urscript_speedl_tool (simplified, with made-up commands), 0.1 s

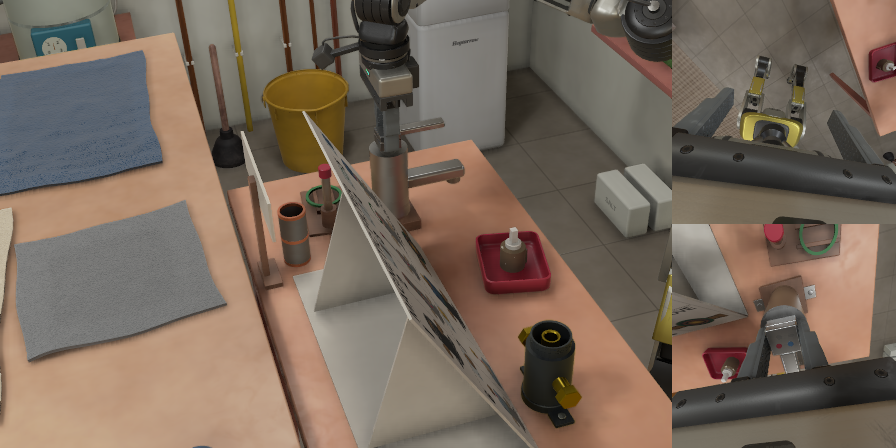R 21 706 1171, -1 100 -1, -23 0 97, 32. L 500 491 914, 0 100 0, -86 0 51, 110. Base. Camera 855, -4 59 81, 100 8 0

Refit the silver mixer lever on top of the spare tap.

right: speedl(in_tool([0.000, 0.000, 0.000, 0.00, 0.00, 0.00]), a=5)
right: rq_move(117)
left: speedl(in_tool([0.000, 0.000, 0.000, 0.00, 0.00, 0.00]), a=5)
left: rq_move(0)
set_base([0.000, 0.000, 0.00])
